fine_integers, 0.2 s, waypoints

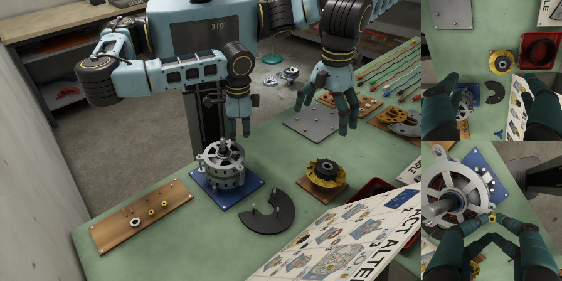R 331 55 120, 0 0 -100, -99 14 0, 6, tips 19 -10 130, 19 12 130, -19 5 128, -19 -4 128. L 423 241 219, 0 0 -100, 87 49 0, 108, tips 19 62 132, 19 -62 131, -19 -62 131, -19 63 131. Base. Camera 917 -51 611, -76 3 -65, 11 99 -9
33071,5516,12044,-20578,23728,69,585,1880,-1036,12975,1857,1169,13035,-1857,510,12777,-1857,-410,12764,42344,24092,21937,-15872,-27069,-28,10832,1880,6203,13151,1857,-6249,13138,-1857,-6227,13106,-1857,6253,13106,0,0,0

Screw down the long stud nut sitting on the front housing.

33836,5107,12094,-14225,27997,-75,0,1879,1864,11074,1857,-3111,9537,-1857,-2989,9777,-1857,3075,9767,42289,24091,21984,-15873,-27072,-31,10890,1880,6226,13144,1857,-6288,13125,-1857,-6279,13184,-1857,6294,13153,0,-17,-1
